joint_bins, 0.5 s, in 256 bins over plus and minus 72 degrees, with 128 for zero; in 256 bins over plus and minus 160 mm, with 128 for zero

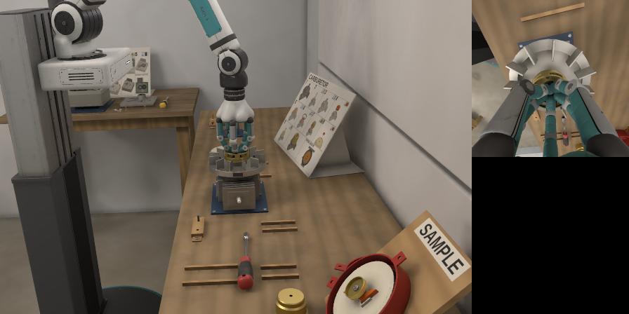R joints 18 43 111 -1 26 46, 520 -154 990, 0 -1 -100, 45 -90 1, 10, tips 0 -11 145, 13 -6 146, 9 10 146, -7 11 146, -13 -4 146. Torso joints 888. Base. Camera 544 -1494 1446, -2 94 -34, 100 1 -4

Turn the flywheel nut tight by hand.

128 128 128 129 127 226 15 128 130 126 125 130 124 126 125 124 130 125 124 131 129 124 128 128 128 128
